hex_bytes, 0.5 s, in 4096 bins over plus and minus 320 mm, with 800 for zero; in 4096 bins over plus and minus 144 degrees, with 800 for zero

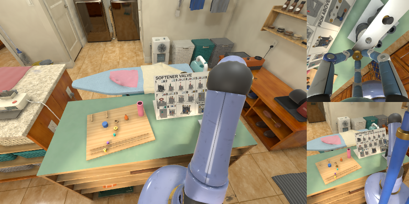R 336 588 499, -1 100 -1, 27 -1 -96, 24, tips 0 -21 147, 17 9 147, -17 9 146. Base. Camera 750, 0 72 69, 100 0 0

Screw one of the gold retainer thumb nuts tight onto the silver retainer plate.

800800800800800800C098007E27FB8228197FA7DE812800800800800
